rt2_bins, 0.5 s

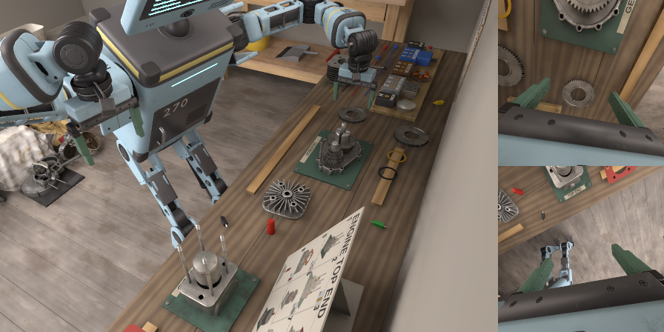R 318 -343 345, 0 0 -100, 0 -100 0, 110. L 435 454 108, -1 0 -100, -98 -22 1, 110. Base. Camera 943 -574 800, -53 52 -67, 73 68 -5

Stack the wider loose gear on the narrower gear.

0 128 128 128 128 128 128 0 109 175 82 128 128 128 0 128 128 128
